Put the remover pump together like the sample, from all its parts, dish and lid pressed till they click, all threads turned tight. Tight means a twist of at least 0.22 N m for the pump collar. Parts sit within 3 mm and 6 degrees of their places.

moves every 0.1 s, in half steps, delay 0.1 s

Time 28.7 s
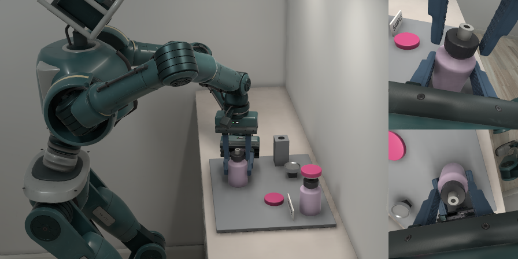C525 R520702644500600500401500515047e485613587 L519713640486526404401499514053e494668753

R500500500500448500500
R502500500500420500500
R500500500500398500500
R500502500500388500500
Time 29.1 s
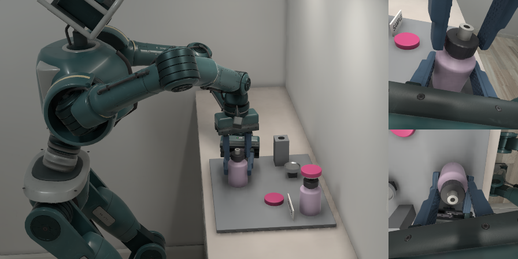C525 R521702644500600500405500470047e485616585 L519713640486526405401499514053e494668753

R500500500500384500500
R500500502500384500500
R500500500500384498500e504516493
R500500500500384498500
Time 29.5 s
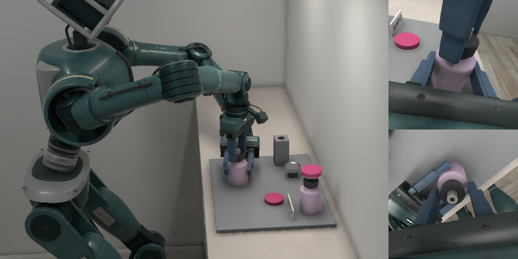C525 R521702644500600500457500410047e487621582 L519713640486526405401499514053e494668753

R500500500500384500500
R500500500500384500500
R500500500500386500500
R500500500500384500500e503514495
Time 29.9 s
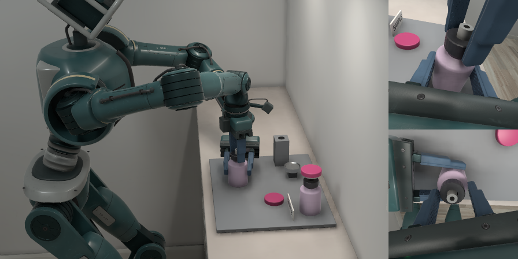C525 R521702644500600500538500407047e488625580 L519713640486526404401499514053e494668753

R500500502500384500500
R500500502500384500500
R500502500500384500500
R500500500500382500500e501512496
